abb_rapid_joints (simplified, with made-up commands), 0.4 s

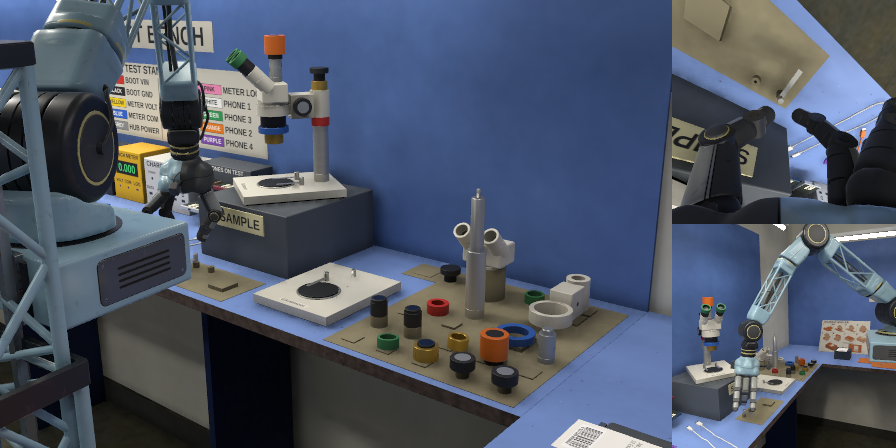R joints -24 47 11 102 -15 25 -72, 653 380 84, 10 9 -99, -44 90 4, 22, tips 0 -24 175, 30 125 157, 0 21 178, -30 124 157. Torso joints 624. Base. Camera -526 -855 599, 78 56 -29, 58 -82 -2
MoveAbsJ [-23.9,46.6,10.8,102.3,-14.6,24.6,-72.4], v10, fine, tool0;
g_MoveTo 22.0;
Set_thumb [0.0,-24.3,175.2];
Set_index [30.3,124.6,157.1];
Set_middle [0.0,21.0,177.7];
Set_ring [-30.3,124.1,157.4];
Set_torso [624.2];
Set_base [0.0,0.0,0.0];

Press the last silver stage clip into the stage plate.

MoveAbsJ [-23.9,49.8,10.2,101.4,-14.8,22.3,-71.7], v100, fine, tool0;
g_MoveTo 21.9;
Set_thumb [0.0,-24.0,175.2];
Set_index [30.3,124.8,157.3];
Set_middle [0.0,20.7,177.7];
Set_ring [-30.3,123.7,157.7];
